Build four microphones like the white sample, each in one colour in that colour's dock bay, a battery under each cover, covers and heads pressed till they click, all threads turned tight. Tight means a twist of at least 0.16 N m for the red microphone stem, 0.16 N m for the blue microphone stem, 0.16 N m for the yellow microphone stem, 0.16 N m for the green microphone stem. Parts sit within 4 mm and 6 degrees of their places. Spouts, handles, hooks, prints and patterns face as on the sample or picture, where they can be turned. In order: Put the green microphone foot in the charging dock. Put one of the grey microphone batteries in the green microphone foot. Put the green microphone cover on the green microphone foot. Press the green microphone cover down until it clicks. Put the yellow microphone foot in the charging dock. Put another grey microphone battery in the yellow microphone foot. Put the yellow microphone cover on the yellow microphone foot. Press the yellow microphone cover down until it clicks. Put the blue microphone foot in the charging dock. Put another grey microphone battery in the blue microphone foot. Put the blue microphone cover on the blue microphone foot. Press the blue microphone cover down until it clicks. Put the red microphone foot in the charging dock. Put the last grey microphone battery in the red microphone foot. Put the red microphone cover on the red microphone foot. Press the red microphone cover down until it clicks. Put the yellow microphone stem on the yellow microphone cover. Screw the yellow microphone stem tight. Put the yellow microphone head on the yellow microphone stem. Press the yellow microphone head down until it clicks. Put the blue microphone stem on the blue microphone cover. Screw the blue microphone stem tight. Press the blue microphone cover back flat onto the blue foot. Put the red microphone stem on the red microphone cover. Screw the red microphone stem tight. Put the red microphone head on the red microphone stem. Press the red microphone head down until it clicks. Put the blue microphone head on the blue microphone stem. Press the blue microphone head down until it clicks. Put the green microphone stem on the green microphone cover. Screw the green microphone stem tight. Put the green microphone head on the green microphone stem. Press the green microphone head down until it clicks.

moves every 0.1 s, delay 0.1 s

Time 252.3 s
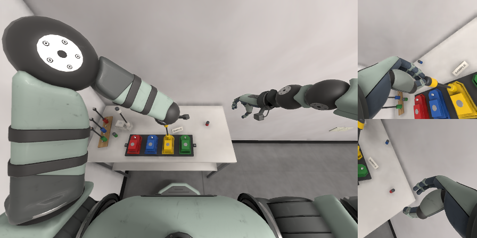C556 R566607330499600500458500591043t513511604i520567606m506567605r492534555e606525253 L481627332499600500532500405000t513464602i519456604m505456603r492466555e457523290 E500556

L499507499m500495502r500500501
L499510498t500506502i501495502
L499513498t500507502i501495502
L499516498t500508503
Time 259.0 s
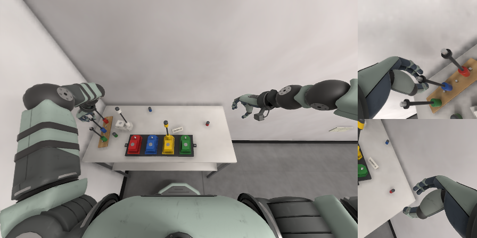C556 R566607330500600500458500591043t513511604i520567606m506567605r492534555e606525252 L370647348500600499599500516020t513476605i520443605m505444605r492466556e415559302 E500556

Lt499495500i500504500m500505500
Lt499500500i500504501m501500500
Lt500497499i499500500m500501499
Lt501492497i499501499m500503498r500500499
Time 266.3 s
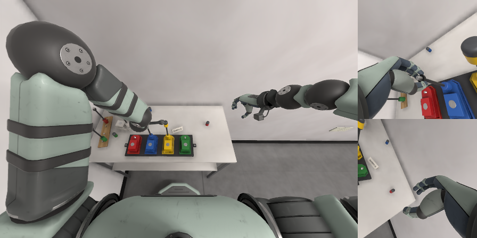C556 R566607330499600500458500591043t513511604i520567606m506567605r492534555e606525253 L455638331499600500532500405014t514473604i520446605m505448605r492465548e454525292 E500556

L500499499501544500500e465496495
L500499499500543499500
L500499500500544499500
L499499500500547499500
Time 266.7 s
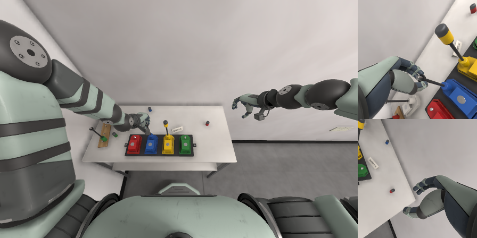C556 R566607330499600500458500591043t513511604i520567606m506567605r492534555e606525253 L455638331500600499472499404014t514473604i520446605m505448605r492465548e437523291 E500556

L499499500501550500500
L500499500501554500500t498493498m500503499
L501499499500558500500
L501499499500559500500
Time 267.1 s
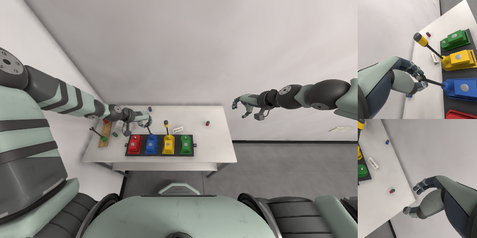C556 R566606330500600500458500591043t513511604i520567606m506567605r492534555e607525253 L456638332501600500416500446014t514473604i520446605m505448605r492465548e422528291 E500556

L500499499500559500500
L500499499500559500500
L500499498499559500500
L500499498499558500500
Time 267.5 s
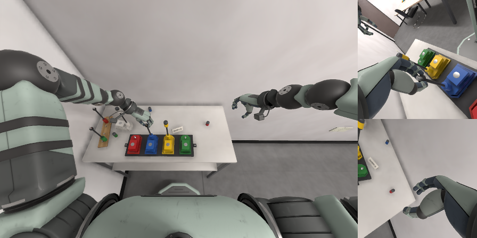C556 R566607330500600500458500591043t513511604i520567606m506567605r492534555e606525252 L456638332501600499404501527014t513473604i520446605m505448605r492465548e426536297 E500556

L500499498500558500500
L500499498500558500500
L500499498500558501500
L500500498500558501500
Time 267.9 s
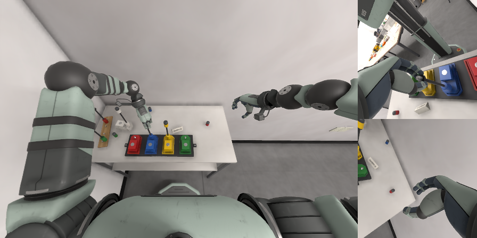C556 R566607330500600500458500591043t513511604i520567606m506567605r492534555e606525252 L456638332501600499455501589014t513473604i520446605m505448605r492465548e438546304 E500556

L500499497500555500500
L500499497499545500500
L499499498500533500500
L499499498500517500500
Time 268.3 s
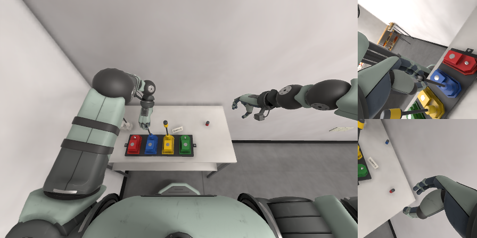C556 R566607330499600500458500591043t513511604i520567606m506567605r492534555e606525252 L456638332500600498525502597014t513473604i520446605m505448605r492465548e459550305 E500556

L498499498500505500500
hold
hold
hold
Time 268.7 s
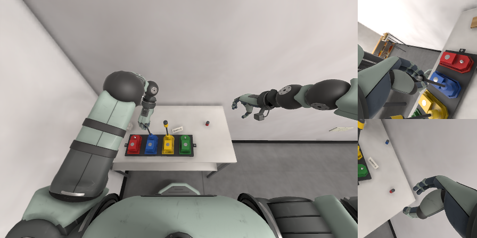C556 R566607330500600500458500591043t513511604i520567606m506567605r492534555e606525252 L456638332500600499534501594014t513473604i520446605m505448605r492465548e466551304 E500556

L500499498500495500500t499494498i500503499
L499499498500489500500t500497499i500501499m500502499
L498499498501480500500t501500500i500499500m500499500
L498500499501471500500t500501500
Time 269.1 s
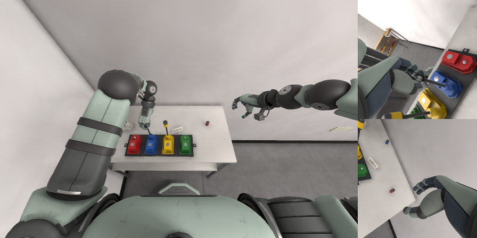C556 R566607330499600500458500591043t513511604i520567606m506567605r492534555e606525252 L455638332500600498524502597014t513474604i520446605m505448605r492465548e462551305 E500556

L498500498500458500500i500499500m500499500
L498500498500447500500t500501500i500499500m500499500
L499499497500442500500t500502500i500498500m500498500
L500499497500441500500t501506500i500494500m500494500r500500501
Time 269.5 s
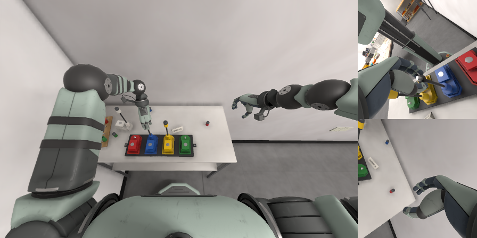C556 R566607330499600500458500591043t513511604i520567606m506567605r492534555e606525252 L456638331500600498461501592018t512475605i520445605m505446605r492465548e445548306 E500556

L501499498501441499500t501509500i500493501m500493500r500501504
L501499498501442500500i500495501r500501504
L500499499500442500500t500503500i500499500r500501504
L500499499500441500500r500501504
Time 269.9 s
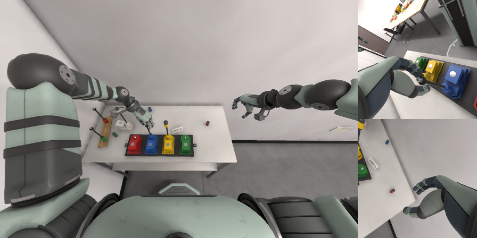C556 R566606330499600500458500591043t513511604i520567606m506567605r492534555e606525252 L457638331500600499406501533032t513483605i520438606m505439605r492466552e431539301 E500556

L499499500501441500500
L499499499501441500500
L500499499500441500500
L500499500500442500500
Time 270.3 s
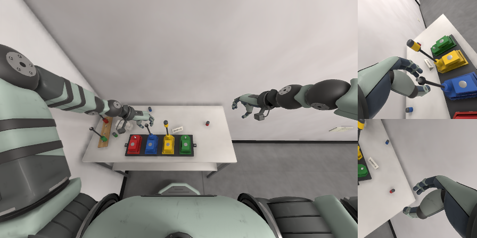C556 R566606330500600500458500591043t513511604i520567606m506567605r492534555e606525252 L457638331501600499413500451031t513483605i520439605m505439606r492466555e424530293 E500556

L500499500501446501500
L500500500501450501500e532489501
L500500500501453500500e526495503
L499500500500455500500e522502506
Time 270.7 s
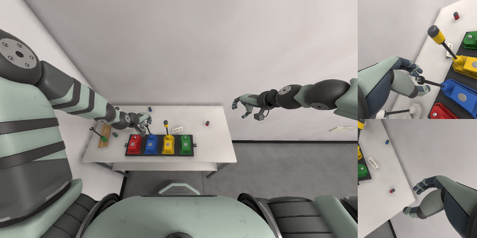C556 R566607330500600500458500591043t513511604i520567606m506567605r492534555e606525253 L456638331500600499470499405031t513483605i520439605m505439606r492466555e432524291 E500556

L498499500500457500500e522508510
L498499500500454500500e531512513
L499499500500451501500
L499499500500447501500
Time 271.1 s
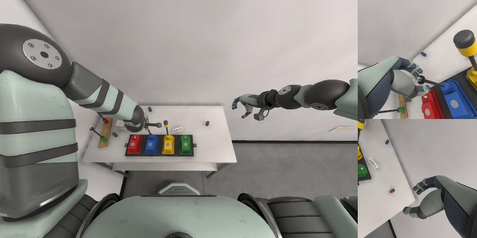C556 R566607330500600500458500591043t513511604i520567606m506567605r492534555e606525253 L456638331500600499532499405031t513483605i520439605m505439606r492466555e442526294 E500556

L500499500501443501500
L499500499501441500500
L499500499500440500500
L498500499500440500500
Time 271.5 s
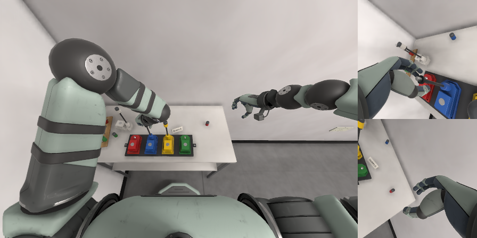C556 R566607330499600500458500591043t513511604i520567606m506567605r492534555e605525253 L455638332499600500590501457031t513483605i520439605m505439606r492466555e457532297 E500556

L498500498500441500500
L499500498500441500500
L499500498500441500500e504528512
L500499498500441500500e502524509
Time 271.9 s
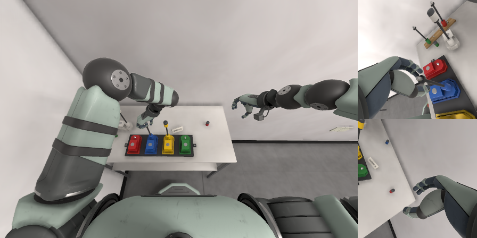C556 R566607330500600500458500591043t513511604i520567606m506567605r492534555e606525253 L455638332499600500592501540031t513483605i520439605m505439606r492466555e461542302 E500556

L500499498500442499500e494521509
L499499498500442499500e481517509
L498499498500441499500
L498499498500441500500e449512508
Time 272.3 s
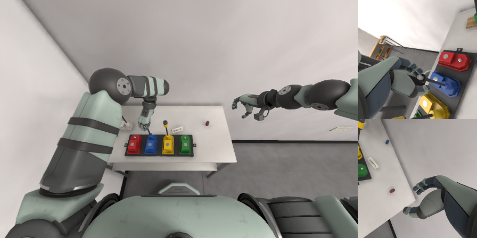C556 R566607330499600500458500591043t513511604i520567606m506567605r492534555e605525252 L455638332499600500531500595031t513483605i520439605m505439606r492466555e457550306 E500556

L498501498500443500500
L499500498500448500500
L499499498500456500500
L499498498500468500500
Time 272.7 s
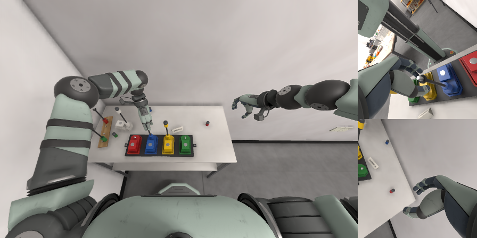C556 R566607330499600500458500591043t513511604i520567606m506567605r492534555e606525252 L456638332499600500455499590031t513483605i520439605m505439606r492466555e432557307 E500556

L500499498500483499500
hold
L501499499
hold
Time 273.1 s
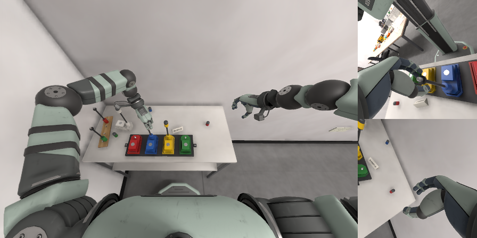C556 R566607330500600500458500591043t513511604i520567606m506567605r492534555e606525252 L456638332500600500437500578031t513483605i520439605m505439606r492466555e418562304 E500556

hold
Lt500498500m500502500
Lt500495500i500504500m500505500
Lt499494500m500505500
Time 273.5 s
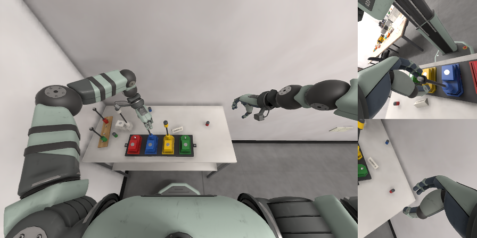C556 R566607330500600500458500591043t513511604i520567606m506567605r492534555e606525252 L456638332500600500437500578030t513482605i520439605m505440606r492466555e418562304 E500556

Li500504500m500506500
Lt500495500i500504500m500506500
Lt500496500i500504500m500506500
Lt500495500i500504500m500506500
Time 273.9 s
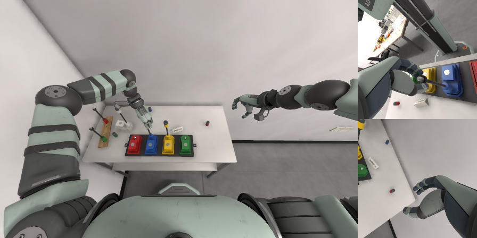C556 R566607330500600500458500591043t513511604i520567606m506567605r492534555e606525252 L456638332500600500437500578018t513477605i520444605m505447606r492466555e418562304 E500556

Lt500500499i500505500m500506499
Li500505500m500504499
Lt500496499i499500500m500502499
Lt501490498i499501499m500502499r500500499
Lt501489498r500500497
L500500498500501500500t501491498
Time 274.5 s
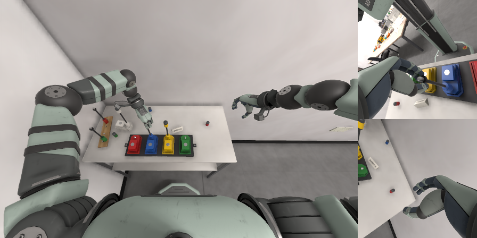C556 R566607330499600500458500591043t513511604i520567606m506567605r492534555e606525252 L456638332500600500437500578014t512476605i520448605m505451606r492466555e418562304 E500556

L500500498500511500500m500503498e520491506
L500500497500524500500i500503499m500504498r500500498
L500500497501539500500t500492498r500500498
L501500497501551500500r500500498
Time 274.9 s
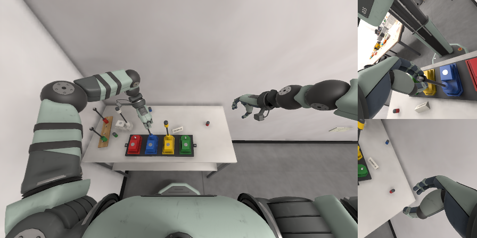C556 R566607330500600500458500591043t513511604i520567606m506567605r492534555e607525252 L456638332500600500451500587013t513475604i520447605m505451605r492466552e426558306 E500556

L500499498500558501500r500500498
L499499498500560501500r500499498
L498500497500560500500
L497500497500560499500
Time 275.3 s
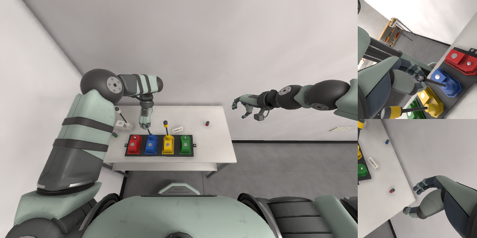C556 R566607330499600500458500591043t513511604i520567606m506567605r492534555e606525252 L455638331499600500525501597013t514474604i520447605m505451605r492466550e454551306 E500556

L497499498500560500500
L497499499500560500500r500499499
L498500499500560500500e509477485
L498500499500559500500e494480491
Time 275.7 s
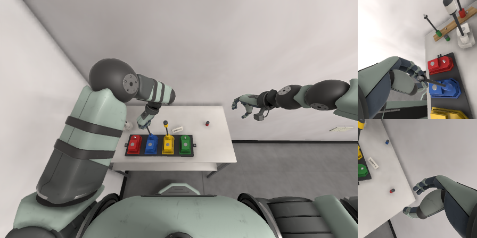C556 R566607330500600500458500591043t513511604i520567606m506567605r492534555e606525252 L455638331500600499590501544013t514474604i520447605m505451605r492465549e466540299 E500556

L499500500500559500500e488481492
L498500501500560499500
L499499501501560499500
L499499500501560499500
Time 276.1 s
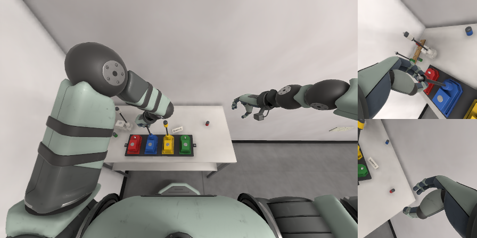C556 R566607330499600500458500591043t513511604i520567606m506567605r492534555e605525253 L454638331499600498592500460013t514474604i520447605m505451605r492464548e462531295 E500556

L500500500501557500500t498492498m500503499
L500500500500553500500e463489497
L500500500500549500500e468489495
L500500500500546500500e475492495
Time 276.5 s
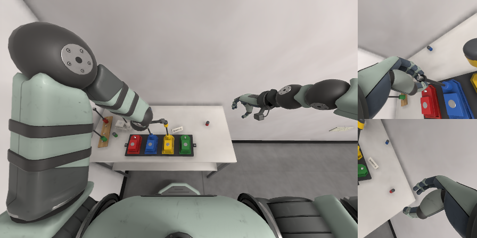C556 R566607330499600500458500591043t513511604i520567606m506567605r492534555e606525253 L455638331499600499535499406013t513474604i520447605m505451605r492464548e452525292 E500556

L501499499501543499500e466497497
L501499499500543499500
L500500499500545499500
L500500499500548500500
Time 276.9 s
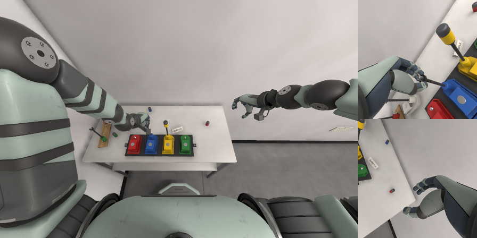C556 R566607330499600500458500591043t513511604i520567606m506567605r492534555e606525253 L455638331499600499474499403013t513474604i520447605m505450606r492464548e437523291 E500556

L500500499500552500500
L501500498500557500500
L501500498500560499500
L501500498500561500500
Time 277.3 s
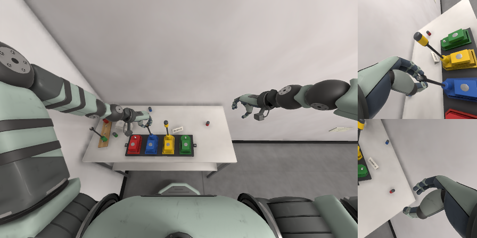C556 R566607330500600500458500591043t513511604i520567606m506567605r492534555e607525253 L456638332499600499417499445013t513474604i520447605m505450606r492464548e425529292 E500556

L501500498500561500500
L501500497500560500500
L500500497500560500500
L499500497500560500500
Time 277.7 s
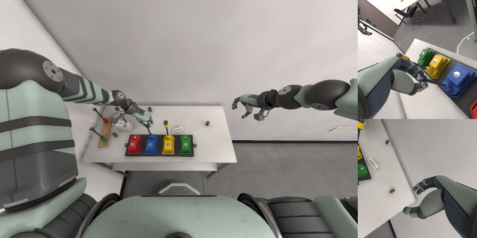C556 R566607330500600500458500591043t513511604i520567606m506567605r492534555e606525252 L457638332500600500404500527013t513474604i520447605m505450606r492464548e429537299 E500556

L499500497499560500500
L499500497499559501500
L499500497500559501500
L499500497500558500500
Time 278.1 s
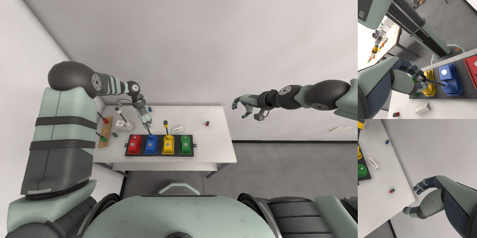C556 R566607330500600500458500591043t513511604i520567606m506567605r492534555e606525252 L456639332501600500458500591013t512474604i520447605m505450606r492464548e442547305 E500556

L499500498500550500500
L499500498500539500500
L498500499500522500500
L498500499500508500500
